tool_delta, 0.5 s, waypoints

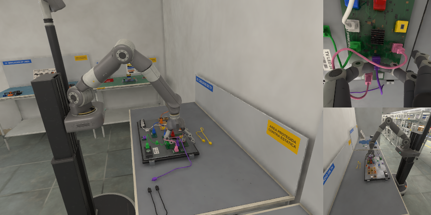R 60 672 1102, 6 100 0, 98 -6 18, 9, tips 0 -19 157, 30 95 176, 0 14 159, -30 95 176. Base. Camera 739, -2 36 93, 100 6 0

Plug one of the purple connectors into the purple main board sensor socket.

R500499514500500500491t500521487i500500500m500466474r500500500 B500500500
